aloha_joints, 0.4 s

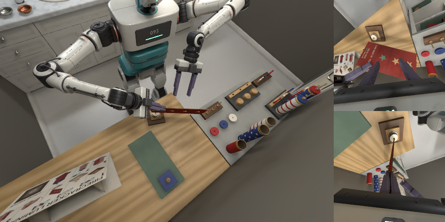R joints 97 61 -90 105 121 -57 -17, 493 -130 1077, 19 70 -69, -84 48 26, 2. L joints 128 30 -112 119 87 -48 81, 470 -2 1095, 47 -38 -79, 30 92 -26, 71. Torso joints 382. Base. Camera 750 -334 1762, -31 29 -91, 49 86 10
[2.234, 0.520, -1.953, 2.075, 1.527, -0.845, 1.411, 0.56, 1.697, 1.065, -1.569, 1.829, 2.120, -0.988, -0.300, 0.02, 0.382, 0.000, 0.000, 0.000]

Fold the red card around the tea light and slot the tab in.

[2.209, 0.457, -1.876, 1.880, 1.793, -1.017, 0.423, 0.56, 1.705, 1.041, -1.587, 1.875, 2.002, -1.020, -0.520, 0.00, 0.381, 0.000, 0.000, 0.000]
